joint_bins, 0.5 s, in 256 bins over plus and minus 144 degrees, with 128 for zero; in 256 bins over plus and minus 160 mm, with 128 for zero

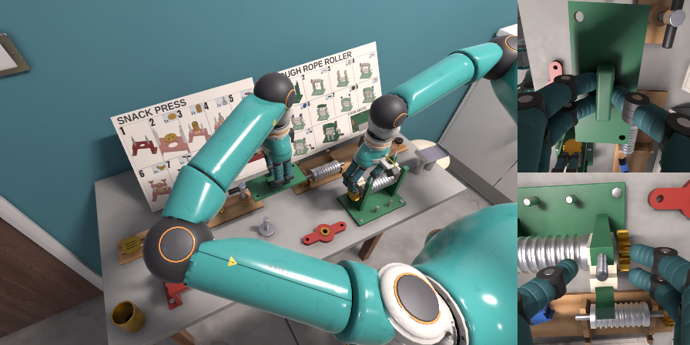R joints 135 44 -86 112 109 -79 5, 390 15 113, -1 1 -100, 0 100 1, 43, tips 0 -31 145, 12 29 146, -12 29 146. L joints 124 87 -69 114 -67 99 58, 446 250 205, 2 -2 -100, 100 0 2, 8, tips 0 13 145, 12 -12 146, -12 -12 146. Torso joints 371. Base. Camera 54 446 726, 61 -24 -75, -41 -91 -5

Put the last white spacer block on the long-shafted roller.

131 129 131 125 133 123 127 91 128 128 128 128 128 128 128 128 128 128 128 128 128 128 128 128 0 128 128 128 128 128 128 128 128 128 128 128 128 128
